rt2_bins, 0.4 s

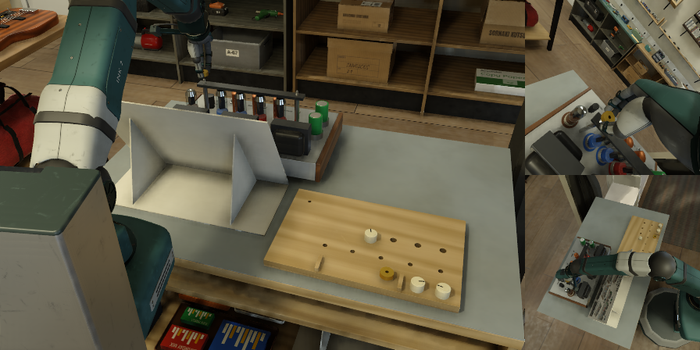R 761 0 211, 0 0 -100, 100 -2 0, 18, tips 15 30 124, 24 63 126, 7 64 125. Base. Camera -436 -345 767, 80 13 -59, 14 -99 -3

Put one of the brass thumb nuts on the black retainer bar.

0 129 128 119 128 128 128 245 128 128 128 128 128 128 128 128 128 128 128 128
